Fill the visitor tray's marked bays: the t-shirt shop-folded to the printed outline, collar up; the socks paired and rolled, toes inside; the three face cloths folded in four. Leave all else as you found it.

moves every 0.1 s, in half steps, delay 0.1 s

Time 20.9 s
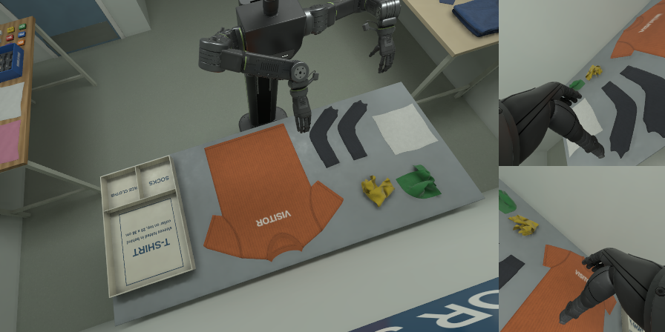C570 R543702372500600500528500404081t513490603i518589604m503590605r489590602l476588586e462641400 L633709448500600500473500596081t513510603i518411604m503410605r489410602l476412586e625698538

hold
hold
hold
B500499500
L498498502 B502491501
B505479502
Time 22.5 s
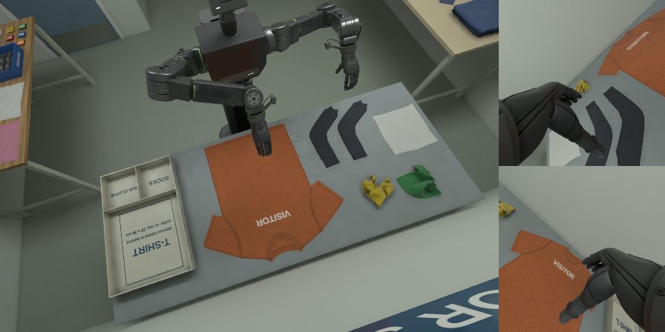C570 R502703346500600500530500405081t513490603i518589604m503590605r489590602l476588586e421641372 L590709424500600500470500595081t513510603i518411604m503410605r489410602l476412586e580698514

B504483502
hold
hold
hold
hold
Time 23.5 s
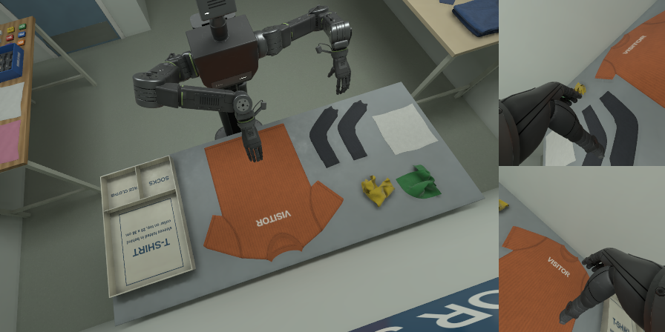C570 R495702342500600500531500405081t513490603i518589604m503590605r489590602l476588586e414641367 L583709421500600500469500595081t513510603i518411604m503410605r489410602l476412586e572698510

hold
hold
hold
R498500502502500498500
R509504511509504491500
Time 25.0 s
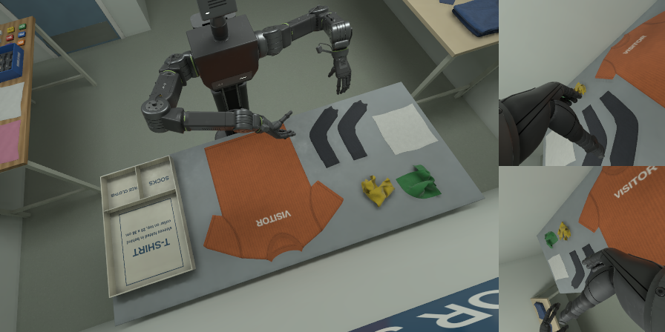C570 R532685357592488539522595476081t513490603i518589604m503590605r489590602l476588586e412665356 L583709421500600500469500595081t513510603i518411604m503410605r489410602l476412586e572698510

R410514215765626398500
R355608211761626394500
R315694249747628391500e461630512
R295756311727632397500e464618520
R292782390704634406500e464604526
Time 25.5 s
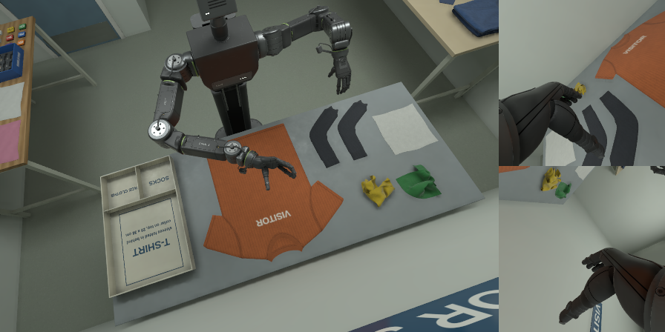C570 R512691296535501406593492535081t513490603i518589604m503590605r489590602l476588586e405692354 L583709421500600500469500595081t513510603i518411604m503410605r489410602l476412586e572698510

R307778461677630420500e470592527
R331748515649622437500e471578529
R360704548620606456500e476562526
R391654559594586471500e480546522
R425604552567562481500
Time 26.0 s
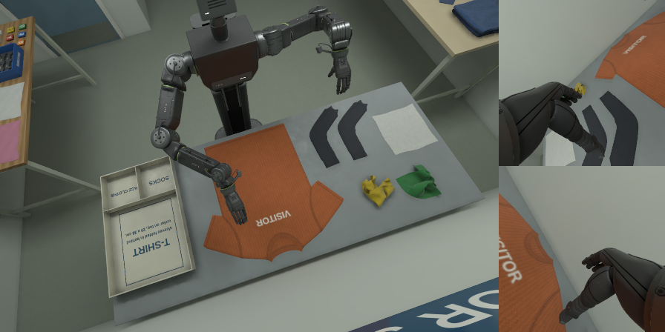C570 R472751287497595469550475417081t513490603i518589604m503590605r489590602l476588586e397712360 L583709421500600500469500595081t513510603i518411604m503410605r489410602l476412586e572698510

R457558534539538490500
R480526518
hold
hold
hold
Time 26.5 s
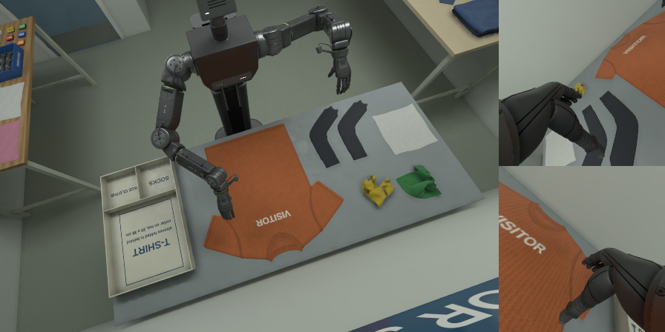C570 R462765295500600500522500403081t513490603i518589604m503590605r489590602l476588586e395716362 L583709421500600500469500595081t513510603i518411604m503410605r489410602l476412586e572698510

hold
hold
hold
R496498502
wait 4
L500502502500498502500
L506506499498496504500
L512512499497492506500e499516494
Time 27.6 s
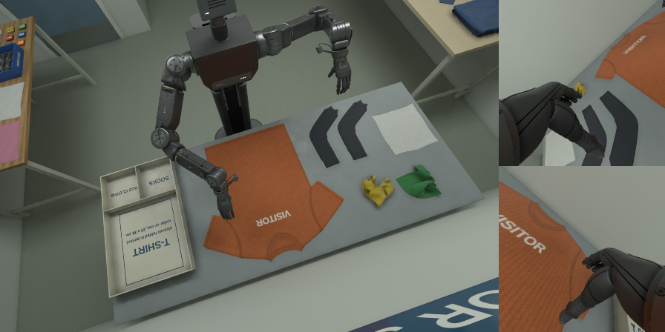C570 R462765295500600500523500403081t513490603i518589604m503590605r489590602l476588586e394716362 L583709421499600500469499595081t513510603i518411604m503410605r489410602l476412586e572698510

L520520496493488511500e497528492
L525532493491482515500e495540490
L529542489492480519500e495546488
L530552483492478523500e496552482
L528564475491476527500e495560474
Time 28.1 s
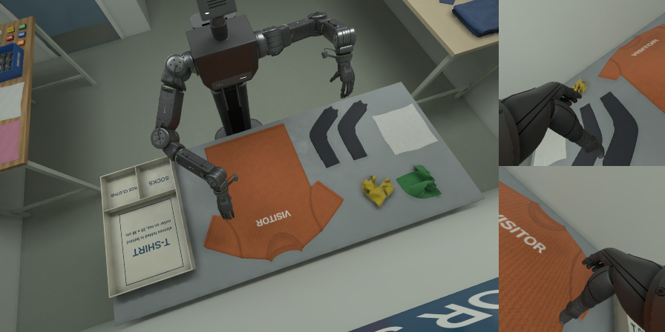C570 R462765295500600500523500403081t513490603i518589604m503590605r489590602l476588586e395716362 L588716419489599495458500591081t513510603i518411604m503410605r489410602l476412586e571704509

L525576465491476529500e495568466
L520588454491476531500e494574456
L508598439493480533500e493578446
L494606422495482533500e493578430
L477610406497486532500e494578418
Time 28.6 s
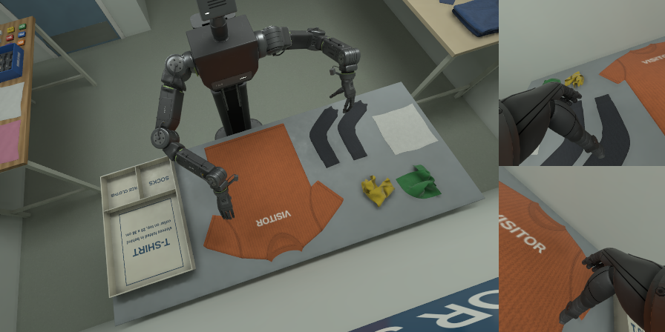C570 R462765295500600500523500403081t513490603i518589604m503590605r489590602l476588586e394716362 L592734409467593485444493583081t513510603i518411604m503410605r489410602l476412586e570719502

L459610389501490530500e495574404
L439604373503496526500e495566392
L422594361504502522500e494556380
L405584355506506516500e494544374
L393572352507510507500e493530368
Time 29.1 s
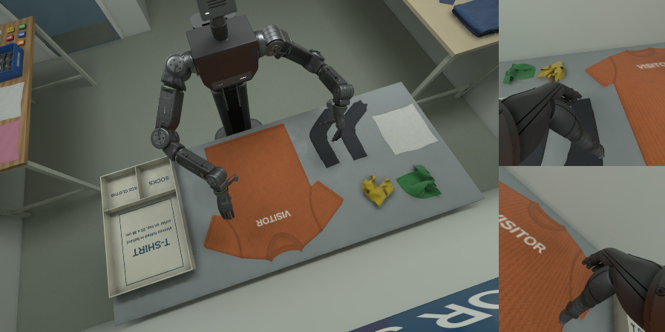C570 R462765295500600500523500403081t513490603i518589604m503590605r489590602l476588586e394716363 L583755386450585485443480580081t513510603i518411604m503410605r489410602l476412586e569734480

R498498502 L387556354506514497500e495516364
L388542362507518489500e495500364
L393528372506518481500e493486366
L402518383506518475500e491474372
L415508394503518470500e492462380
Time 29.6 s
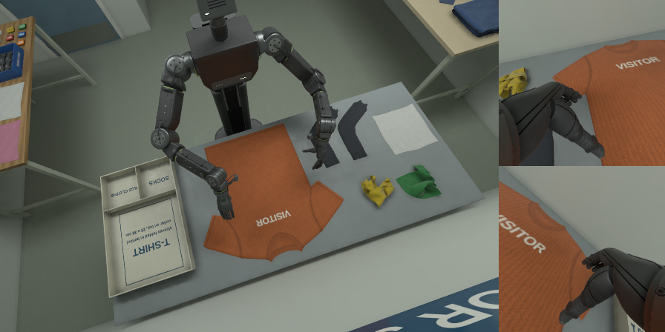C570 R462765295500600500523500403081t513490603i518589604m503590605r489590602l476588586e394716363 L558769352451587498453476585081t513510603i518411604m503410605r489410602l476412586e568737451

L433500406501518466500e491454390
R498498502 L450492417498516462500e490448400
L465488427496514460500e489446413
L480484438496510460500e491446425
L491480449494508464500e492450437
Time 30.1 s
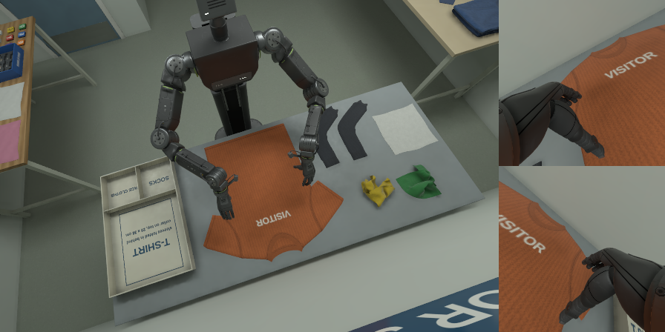C570 R462765295500600500523500403081t513490603i518589604m503590605r489590602l476588586e394716363 L546769332476597503458487590081t513510603i518411604m503410605r489410602l476412586e567727428

L500478456495506468500e493454448
L505480465495506472500e492462459
L508482475496504478500e493470469
L504486483496502484500e494480478
Le494488484
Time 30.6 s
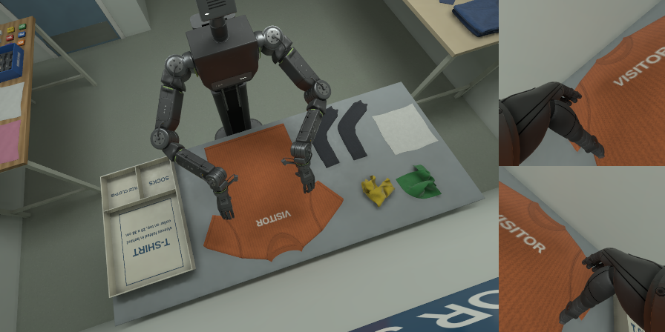C570 R462765295500600500523500403081t513490603i518589604m503590605r489590602l476588586e394716363 L547766324497600501461498592081t513510603i518411604m503410605r489410602l476412586e565718417

L500494498
hold
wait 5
L498498504
hold
hold
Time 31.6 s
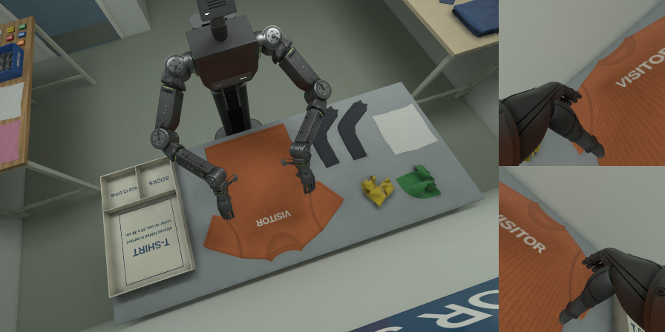C570 R462765295500600500523500403081t513490603i518589604m503590605r489590602l476588586e394716363 L548765323500600500461500592081t513510603i518411604m503410605r489410602l476412586e565716416

hold
hold
B505500500
B514499500
B525498500
B534498499
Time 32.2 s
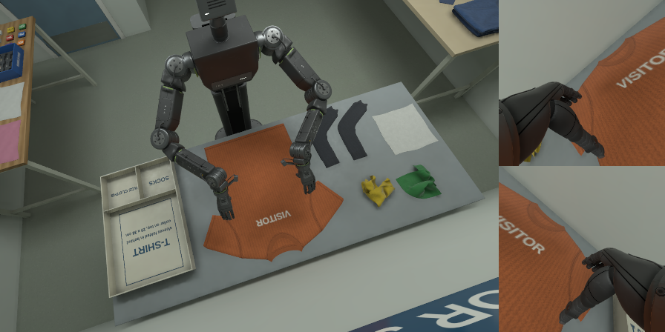C570 R462764294500600499523499403081t513490603i518589604m503590605r489590602l476588586e395716360 L548764321500600500461500592081t513510603i518411604m503410605r489410602l476412586e566716413

B541498499
B546497499
B548497499
B549497499
B548497499
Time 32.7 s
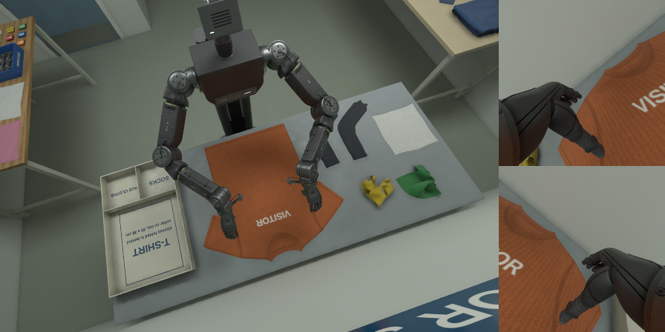C570 R467765274500600500522500403081t513490603i518589604m503590605r489590602l476588586e400716339 L553765301500600500461500592081t513510603i518411604m503410605r489410602l476412586e571716392

B545497500
B539498500
B531498499
B521499499
R499494508500500500500 L499494508 B511500500
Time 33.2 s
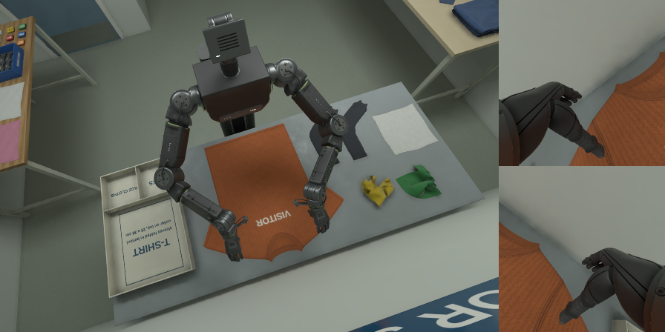C570 R473765249500600500522500402081t513490603i518589604m503590605r489590602l476588586e405716318 L558765276500600501461500592081t513510603i518411604m503410605r489410602l476412586e577716370

hold
hold
hold
hold
hold
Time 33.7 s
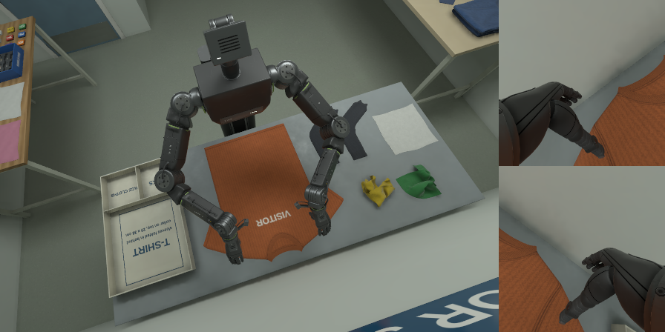C570 R473764248500600500522500402081t513490603i518589604m503590605r489590602l476588586e406716315 L559764275500600500461500592081t513510603i518411604m503410605r489410602l476412586e578716368

R502506500t500505501i500495501m500494500r500494500l500496502 L500506500t500495501i500505501m500506500r500506500l500504502
R504512502500502500500t500511501i500489501m500489500r500489500l500492504 L500512502500498500500t500489501i500511501m500511500r500511500l500508504
R506522503500504500500t500511501i500488501m500488500r500488500l500492504 L502522502500496500500t500489501i500512501m500512500r500512500l500508504
R508530501500504500500t500513500i500488500m500488500r500488500l500494503 L504530500500496500500t500488500i500512500m500512500r500512500l500506503
R512538499500504500500t500504500i500499500m500499500r500494500l501495502 L504538498500494500500t500496500i500501500m500501500r500506500l501505502
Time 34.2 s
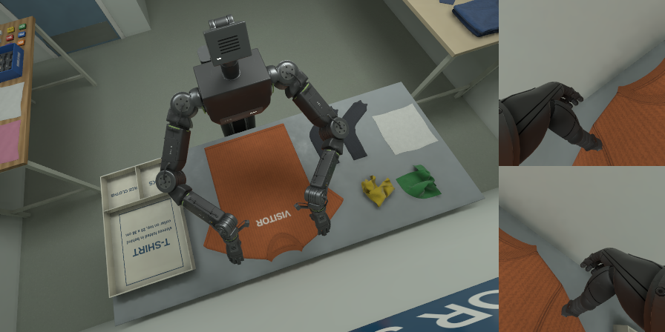C570 R474767247500600500521500402068t513499605i518579606m503580605r490580602l476581589e407717315 L559767274500600500461500592068t513501605i518421606m503420605r490420602l476419589e577717367

R512542497500506500500t501520499i500491500m500495500r500494500l501493502 L504542496500494500500t501480499i500509500m500505500r500506500l501507502
R512544499498506500500t500503500i500497500m500496500r500497500l500498501 L504544496498494500500t500497500i500503500m500504500r500503500l500502501
R514544501498506500500t500513499i500494500l500497501 L504544498498494500500t500489500i500505500m500504500l500503501
R514544501498506500500t499495500i500500499m500497500l500498500 L504544498500494500500t499505500i500500499m500503500r500501500l500502500
R514544499500506500500 L504544496500494500500
